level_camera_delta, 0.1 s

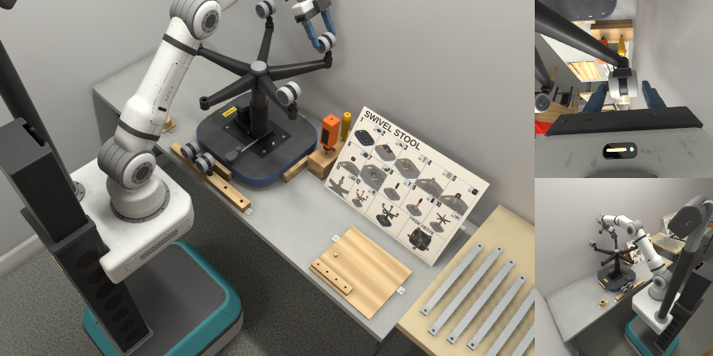R 167 866 1206, 41 83 -38, 67 0 74, 64. Base. Camera 1965, 0 79 62, 100 0 0

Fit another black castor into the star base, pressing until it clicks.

R468475507 B500500500
